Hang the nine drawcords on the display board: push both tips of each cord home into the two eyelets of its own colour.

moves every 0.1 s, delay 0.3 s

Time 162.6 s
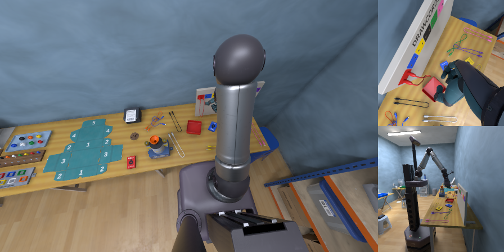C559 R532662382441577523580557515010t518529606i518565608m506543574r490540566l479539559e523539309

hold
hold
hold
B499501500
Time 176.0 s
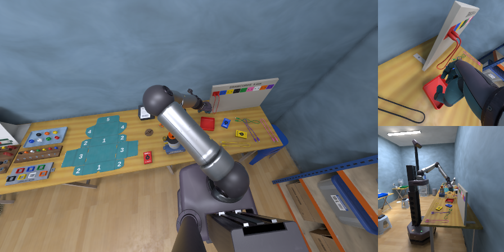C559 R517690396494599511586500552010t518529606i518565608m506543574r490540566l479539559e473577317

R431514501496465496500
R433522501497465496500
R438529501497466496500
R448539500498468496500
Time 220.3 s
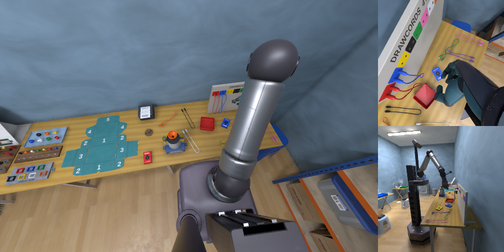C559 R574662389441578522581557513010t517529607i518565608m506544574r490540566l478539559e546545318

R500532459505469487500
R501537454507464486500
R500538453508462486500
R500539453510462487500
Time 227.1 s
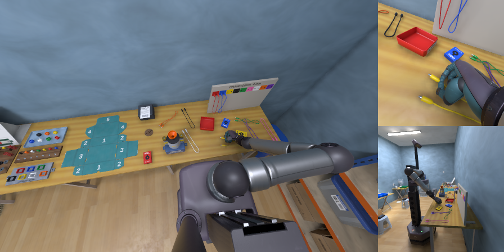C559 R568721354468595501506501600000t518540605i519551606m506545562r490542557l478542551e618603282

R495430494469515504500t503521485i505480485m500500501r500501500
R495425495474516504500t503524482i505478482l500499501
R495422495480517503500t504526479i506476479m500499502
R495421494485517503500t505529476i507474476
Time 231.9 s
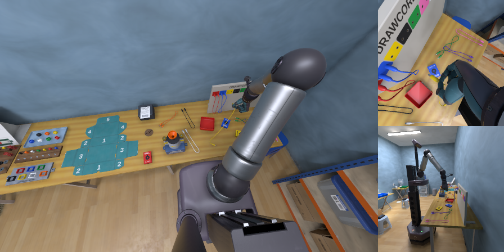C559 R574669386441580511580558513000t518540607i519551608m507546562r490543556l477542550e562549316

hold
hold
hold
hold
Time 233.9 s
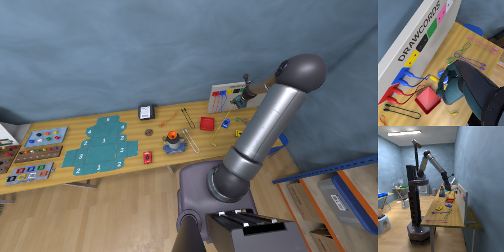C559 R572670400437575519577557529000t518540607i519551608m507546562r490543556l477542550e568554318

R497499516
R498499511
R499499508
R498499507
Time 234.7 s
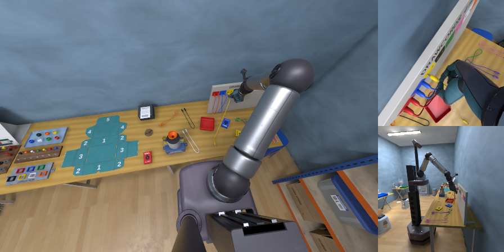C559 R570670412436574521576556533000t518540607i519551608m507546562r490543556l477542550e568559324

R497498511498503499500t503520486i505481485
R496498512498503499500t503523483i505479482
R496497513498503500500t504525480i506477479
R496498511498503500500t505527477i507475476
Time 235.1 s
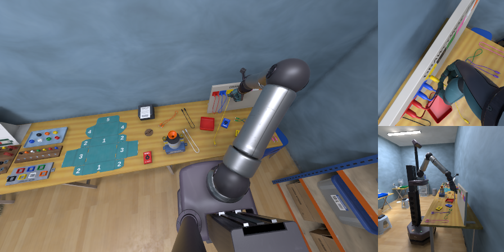C559 R570671414437574521577556530000t518540607i519551608m507546562r490543556l477542550e566560326

R496498509t505529474i507474474
R497498506501499500500t505529475
R499498503503497500500
R500498502i507473475
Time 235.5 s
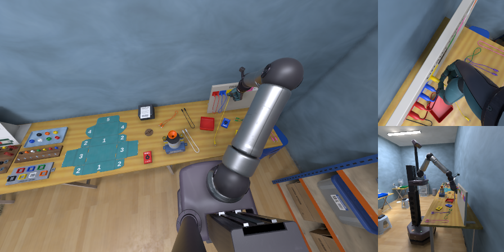C559 R570670416437575521578557527000t518540606i519551607m507546562r490543556l477542550e564561329

hold
hold
hold
hold
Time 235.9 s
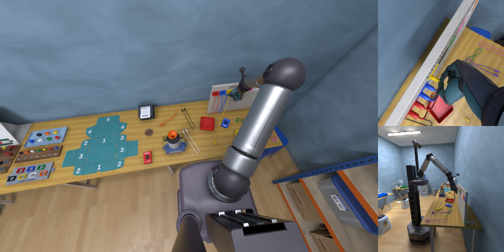C559 R570670415437574522577557530000t518541606i519551607m507546562r490543556l477542550e566560327

R499499502
Rt504523481i506478481m500499502r500499502l501500501
R499499501t501508493i501494494m500500504r501497503l501499503
R500498500t500492500i499510500m500497508r500498508l501498505
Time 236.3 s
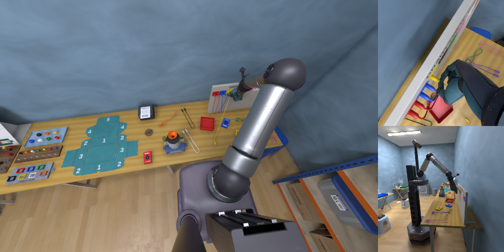C559 R570670415437574522577557530000t518541606i519551607m507546562r490543556l477542550e566560327

R502495498t499489501i498514501m500499506r500498508l501498508
R506492496t499487502i498514501
R510489491t499491501i499508501m500500502r500501503
R513486485499501500500t500498500i500502500m500500504r500500502
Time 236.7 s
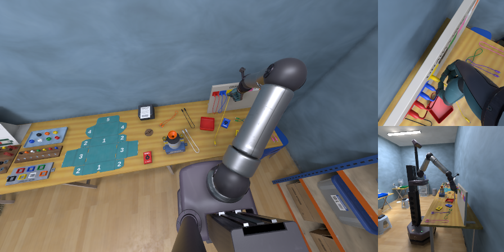C559 R570670415437574522577556530001t518535606i518558607m507543569r490540563l478540556e566560326

R515485473498504499500i500499500r500500501
R516486461496506499500t500502500e498478477
R516489452494508498500i500499500e495475475
R515490450494509498500
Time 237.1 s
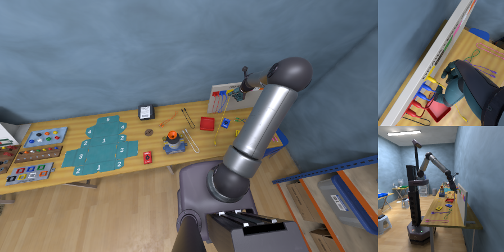C559 R573666411437575522577557529012t517528607i517566608m507543573r490540566l479539559e567557322

R512492456494508499500
R509494465496506499500
R506496477497504500500
R503497486
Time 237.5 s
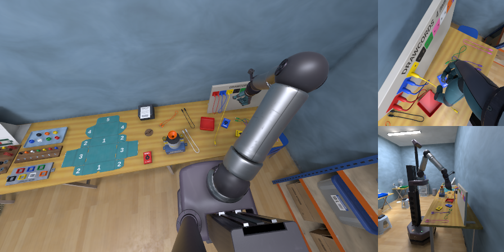C559 R578663397441577523581556518010t517529607i517565608m507543574r490540566l479539559e565549315

R501498493499501500500
hold
R500499498
hold
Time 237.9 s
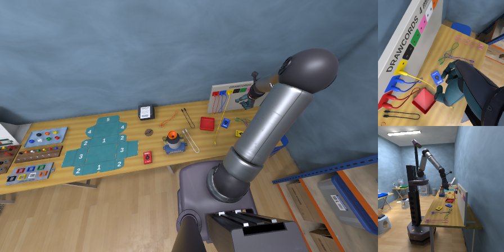C559 R580662391442578523581557514010t517529607i517565608m507543574r490540566l479539559e564547312

hold
hold
R496504495500492500500
R492508491500484500500
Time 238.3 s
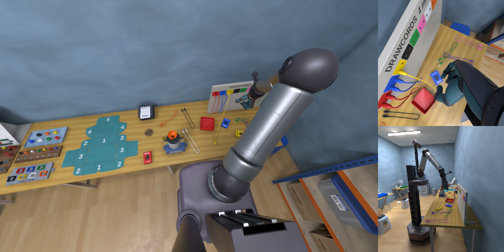C559 R580662390442578523581557514010t517529607i517565608m507543574r490540566l479539559e564546312

R488513487499474503500
R485515485498467505500
R483517484498462505500
R482518483499459502500
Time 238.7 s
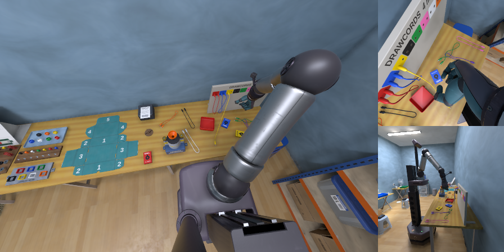C559 R578664388439578515579557524010t517529607i517565608m507543574r490540566l479539559e567547311

R482518482502459499500
R481518482503459497500
R481518482505459497500e521515498
R481518482505458497500e521516498
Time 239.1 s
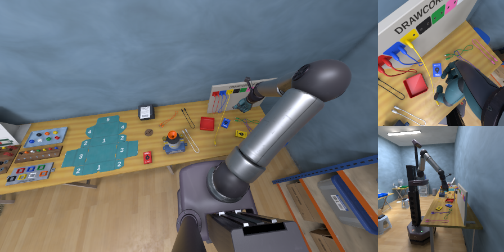C559 R572670382436576486560560553010t517529607i517565608m507543574r490540566l479539559e576553310

R481518483506458498500
R481518483506458498500
R480518483507459499500
R481518482507459499500
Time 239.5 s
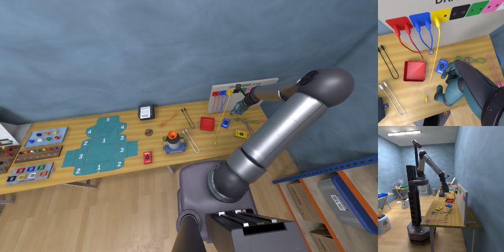C559 R567677375453579462527554579010t517529607i517565608m507543574r490540566l479539559e583557310

R480518482508459500500
R481519483508459501500
R481519483508459502500
R481520483508459503500
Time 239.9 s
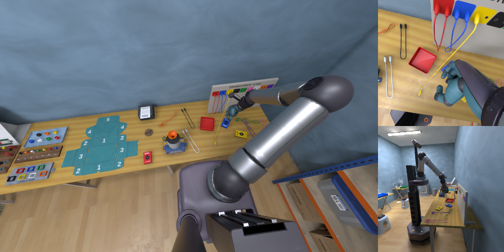C559 R562682370471583452494549587010t517529607i517565608m507543574r490540566l479539559e588563310

R482521484508459504500
R483522485507459505500e521535503
R483523486507460506500
R484523487508460508500
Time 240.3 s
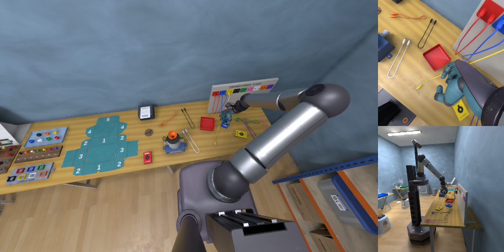C559 R557689365491586451455541579010t517529607i517565608m507543574r490540566l479539559e594571311

R486524487509462512500
R487524488509462515500
R489525489508463518500
R490525491507464519500
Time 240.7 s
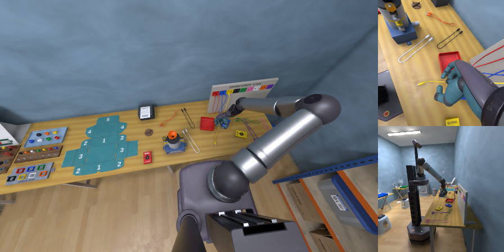C559 R552696362505590457422530555010t517529607i517565608m507543574r490540566l479539559e601583311

R491527492505465518500
R493528494503467515500
R495529495502476510500
R496526497501486506500e496533510
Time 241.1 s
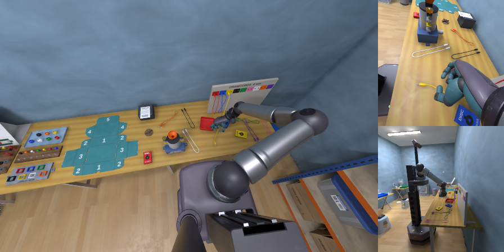C559 R549704359502594466403509521010t517529607i517565608m507543574r490540566l479539559e606601311

R498518497
R499510498
hold
hold
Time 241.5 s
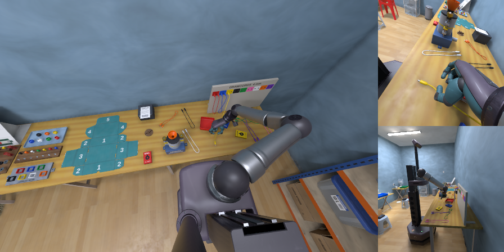C559 R548713358500595467400500500010t517529607i517565608m507543574r490540566l479539559e605613314

hold
R499499499
hold
R499501497t500503500i500497500
R500510490t501503498i501496498r500500499
R500521481t500503500i500497500r500501500
R501530478t501504498i501496498m500500499r500500499l500500499
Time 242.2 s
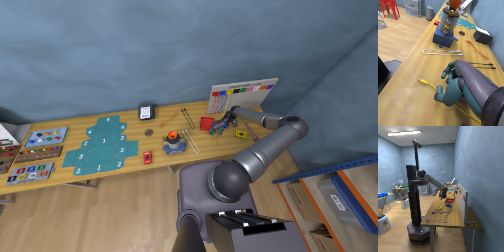C559 R548715358500595467400500500010t517529607i517565608m507543574r490540566l479539559e605614314

R500534481t500500501i500500501m500500501r500500501l500499500
R500530488t500504498i501495498m500500499r500500499l500500499
R500523493t499498501i499501501m500500501r500500501l500500501
R500513497
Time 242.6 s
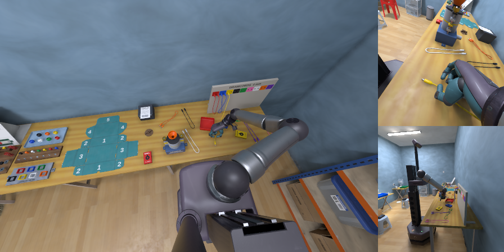C559 R548721353500595467400500500004t518533606i518561607m507543573r490540566l479539559e606618313

hold
Rt500503501i500496501
hold
hold
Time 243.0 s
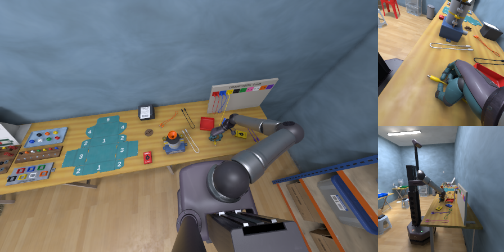C559 R548728351500595467400500500003t518534605i518560607m507543574r490540566l478539560e606622313

Rt499503501i500496501
Ri500496501
Ri500496501
Rt499502500i500496500
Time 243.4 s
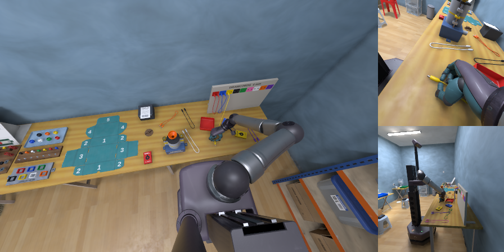C559 R548728351500595468400500500000t518536606i519556607m507543574r490540566l478539560e606622313

Rt500503501i501496500
Rt500501500i501496499
Rt499499500i500498500
Rt500505497i501495497m500500499r500500498l501500499
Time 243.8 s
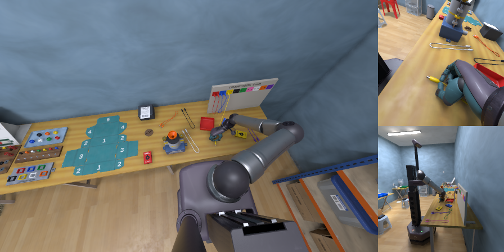C559 R548728351500595468400500500000t518537606i519553608m507543574r490540566l478539560e606622313

Rt501511494i502490494m500500497r500500497l501500497
Rt502516492i503486491
Rt501515492m500500497r500500497
Ri503488492m500500497r500500497l501500497
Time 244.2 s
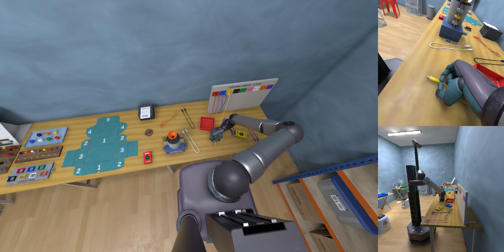C559 R548728351500595468400500500000t518537605i520552607m507543574r490540566l479539559e606622313

Rm500500497
Rm500500497r500500497
Rm500500497r500500497l500500498
Rm500500497l500500498
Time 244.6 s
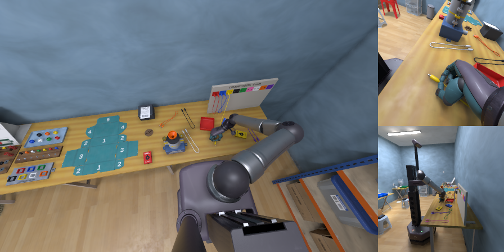C559 R548728351500595468400500500000t518538605i519551606m507544570r490540562l479539556e606622313

Rm500500497r500501497l500500498
R499499498t502522486i504481486m500500497l500501499
R499494498t504528479i506476479m500501498l500501499
R500485499t504528478r499501499l500501499
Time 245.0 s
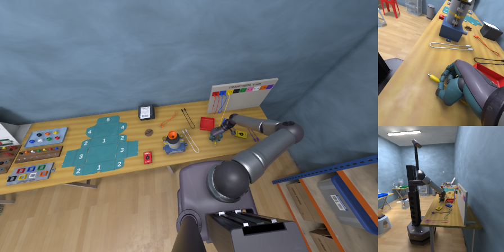C559 R548728351500595468400500500000t518538605i519551606m507544566r490540559l479540553e606622313

R501474501500502499500t504527479m500501499l500501499e505483494
R503464503500509498500t504523483i505479483m500501498r500501498l500501498
R505459506499521495500t503520487i504482487m500501497r500501498
R507457508498531494500t502516490i503485490r500501498l500501498
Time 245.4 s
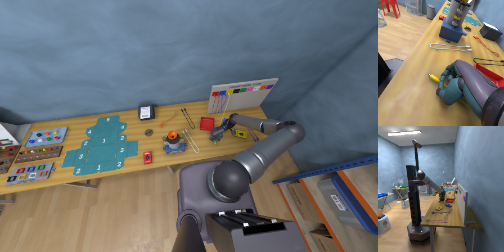C559 R548724351500595467400500500000t518540605i519551607m507545564r490541557l478541552e607619312

R509458510497538492500t502515491i503486491r500501499
R511460513496540492500m500500501r500502500l500501500
R513462516495542492500l500500501
R515465519495542493500
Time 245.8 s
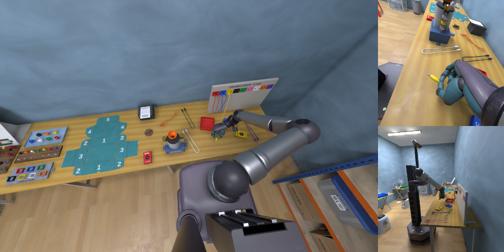C559 R550711354497594466404506527000t518539606i519551608m507546561r490542555l478542550e610606306

R517467521494542494500
R518469523493542495500
R519471525493542495500
R520473527492542496500
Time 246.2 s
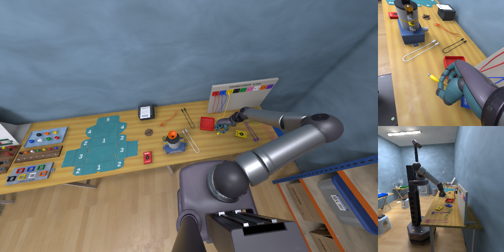C559 R554700359489593464426516566000t518539606i519551608m507545562r490544555l478542550e608589302

R521475528492541497500e477462507
R522476529492542498500e475466509
R522477529491542499500
R523478529491542500500
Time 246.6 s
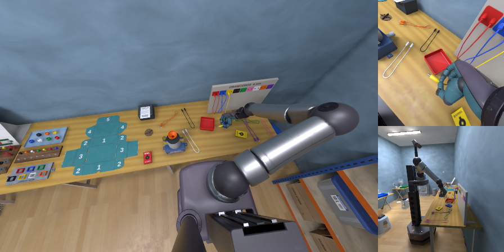C559 R560691368476590464463526589000t518539606i519551608m507546562r490544555l478542550e602575303

R522478529491542501500
R522478529491541501500
R521477529492541502500
R521477530492541503500
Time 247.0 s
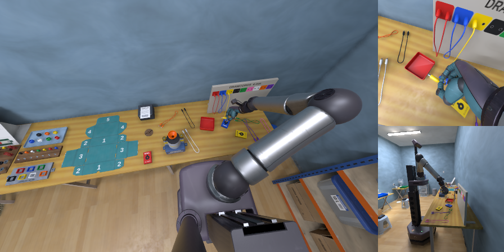C559 R567684377461587469506536593000t518539606i519551608m507546562r490544555l478542550e593566306

R520477530493542504500
R520478531493542505500
R519479531494542506500
R515482532495541507500
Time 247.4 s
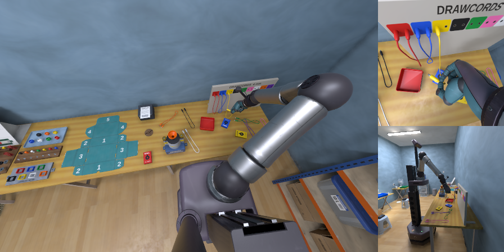C559 R573677387447583482544544578000t518539606i519551608m507546562r490544555l478542550e583559312

R509486532496539507500
R503491529497533506500
R500495523498525504500
R499498516499517503500
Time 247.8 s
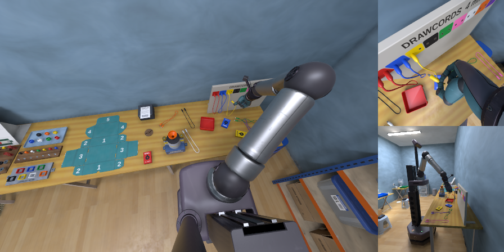C559 R578671398438578504570553548000t518539606i519551608m507546562r490544555l478542550e573557318

R499499509499510502500
R499499505
hold
R499499500500501500500
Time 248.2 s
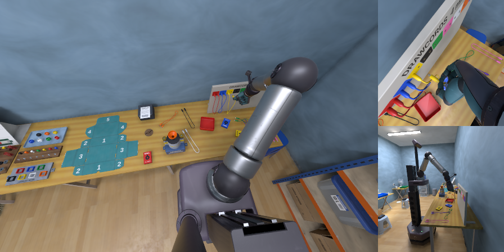C559 R578670406437576517577557529000t518539606i519551608m507546562r490544555l478542550e568557322

hold
hold
hold
hold
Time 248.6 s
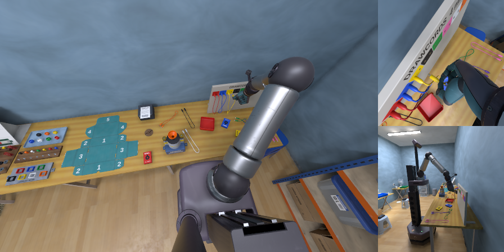C559 R578670406437576518577557528000t518539606i519551608m507546562r490544555l478542550e567558323

hold
R500499498
hold
hold
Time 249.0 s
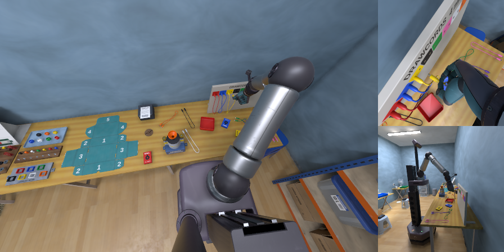C559 R578670406437576518577557528000t518539606i519551608m507546562r490544555l478542550e567558323

hold
hold
hold
hold
hold
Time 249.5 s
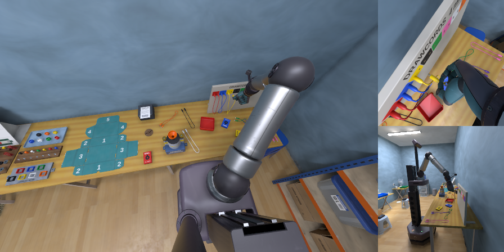C559 R578670406437576518577557528000t518539606i519551608m507546562r490544555l478542550e567557323

hold
hold
hold
hold
